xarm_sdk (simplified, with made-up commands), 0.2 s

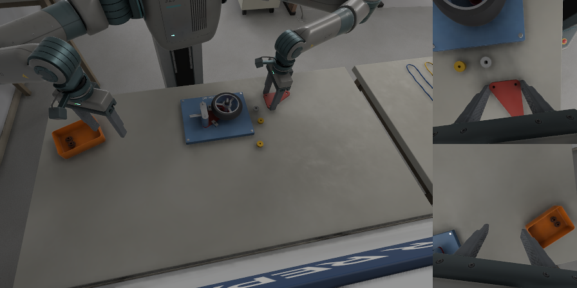R 451 -372 930, 1 0 -100, -59 -81 -1, 80. L 440 229 794, 0 0 -100, -98 18 0, 76. Base. Camera 896 -216 1508, -42 20 -88, 38 92 2
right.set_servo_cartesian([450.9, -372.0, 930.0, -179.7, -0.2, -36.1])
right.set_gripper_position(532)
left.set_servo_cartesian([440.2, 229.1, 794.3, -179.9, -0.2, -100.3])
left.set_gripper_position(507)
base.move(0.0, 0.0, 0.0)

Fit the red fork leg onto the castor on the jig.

right.set_servo_cartesian([451.0, -372.0, 929.9, -179.7, -0.2, -36.1])
left.set_servo_cartesian([440.1, 228.4, 799.6, -179.7, 0.0, -100.3])
left.set_gripper_position(442)
base.move(0.1, -0.2, 0.0)
